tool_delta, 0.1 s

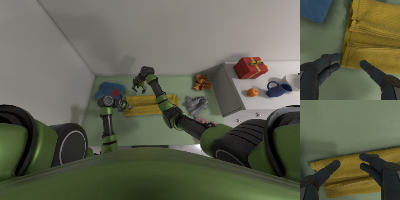R -90 755 448, -1 99 -11, 100 1 -5, 39, tips 0 -29 146, 12 28 147, -12 28 147. L -194 758 282, -1 99 11, 99 0 11, 40, tips 0 29 146, 12 -28 147, -12 -28 147. Base. Head 0 64. Camera 1603, 0 90 43, 100 0 0

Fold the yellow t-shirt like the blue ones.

R481452510499499495501t500500500i500500500m500500500 L491504505499501503501t500500500i500500500m500500500 B500500500
